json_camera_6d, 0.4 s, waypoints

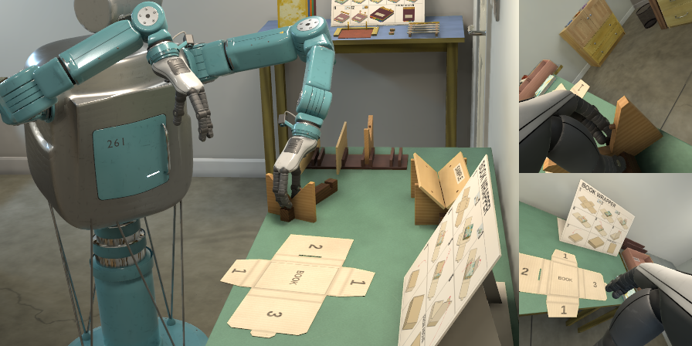R -134 -92 1706, 6 94 35, 56 26 -79, 96, tips 15 -12 123, 21 106 124, 4 106 125. L 67 56 1934, 6 94 34, 52 -32 79, 28, tips 15 -25 125, 22 -68 126, 4 -68 126. Base. Camera 777, -6 -94 -35
{"right": {"position": [-0.134, -0.092, 1.706], "rotation": [0.826, -0.244, 0.508, 0.560, 0.256, -0.788], "gripper": 0.096, "thumb": [0.015, -0.012, 0.123], "index": [0.021, 0.106, 0.124], "middle": [0.004, 0.106, 0.125]}, "left": {"position": [0.067, 0.056, 1.934], "rotation": [-0.855, -0.133, 0.502, 0.516, -0.323, 0.793], "gripper": 0.028, "thumb": [0.015, -0.025, 0.125], "index": [0.022, -0.068, 0.126], "middle": [0.004, -0.068, 0.126]}, "base": [0.000, 0.000, 0.000]}

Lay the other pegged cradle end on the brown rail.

{"right": {"position": [-0.134, -0.092, 1.706], "rotation": [0.826, -0.245, 0.508, 0.560, 0.256, -0.788], "gripper": 0.096, "thumb": [0.015, -0.012, 0.123], "index": [0.021, 0.106, 0.124], "middle": [0.004, 0.106, 0.125]}, "left": {"position": [0.066, -0.004, 1.917], "rotation": [-0.868, -0.122, 0.482, 0.494, -0.325, 0.807], "gripper": 0.030, "thumb": [0.015, -0.025, 0.124], "index": [0.021, -0.070, 0.126], "middle": [0.004, -0.069, 0.126]}, "base": [0.000, 0.000, 0.000]}
